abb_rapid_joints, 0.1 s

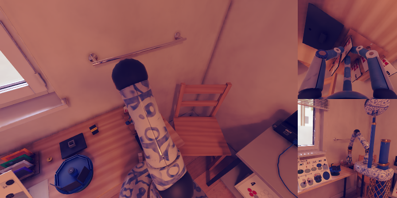R joints -5 39 -18 113 22 32 -30, 479 -70 812, -1 0 -100, 100 3 -1, 20, tips 0 -18 147, 15 9 147, -16 9 147. Torso joints 523. Base. Head -29 46. Camera 11 112 1548, 61 -34 -72, -49 -87 0
MoveAbsJ [-4.7,39.1,-17.5,112.7,21.6,31.7,-29.6], vmax, fine, tool0;
g_MoveTo 20.0;
Set_thumb [0.0,-17.8,146.7];
Set_index [15.4,9.3,146.5];
Set_middle [-15.7,9.3,146.9];
Set_torso [522.9];
Set_base [0.0,0.0,0.0];
Set_head [-29.2,46.0];

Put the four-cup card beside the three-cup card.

MoveAbsJ [-4.3,39.6,-17.1,112.8,21.9,30.9,-30.0], vmax, fine, tool0;
g_MoveTo 20.3;
Set_thumb [0.0,-17.9,147.1];
Set_index [15.5,9.3,146.5];
Set_middle [-15.6,9.3,146.9];
Set_base [0.1,0.0,0.0];
